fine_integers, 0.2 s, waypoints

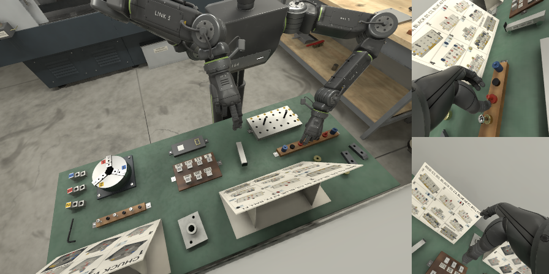R 447 -227 427, 0 0 -100, 100 0 0, 81, tips 13 -11 103, 20 89 104, 5 90 105, -8 33 56, -18 32 51. L 439 154 73, 0 0 -100, -71 70 0, 31, tips 12 -18 104, 20 -61 105, 5 -62 105, -8 -34 55, -18 -33 50. Base. Camera 758 -368 815, -55 11 -83, 32 94 -8
44722,-22672,42682,-22200,-22203,18,8060,1265,-1061,10321,1991,8889,10432,525,8961,10529,-847,3350,5567,-1821,3231,5063,43884,15413,7332,12071,-28961,-11,3089,1246,-1771,10430,2012,-6082,10532,527,-6158,10525,-841,-3380,5543,-1753,-3265,5019,0,0,0

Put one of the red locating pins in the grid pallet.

44734,-22665,42676,-22195,-22197,-2,8060,1252,-1034,10330,1996,8893,10430,480,8961,10528,-849,3339,5555,-1804,3231,5060,44096,15583,5376,12069,-28959,-12,3112,1231,-1739,10488,2027,-6144,10554,523,-6108,10591,-844,-3381,5546,-1810,-3262,4951,2,-4,-4
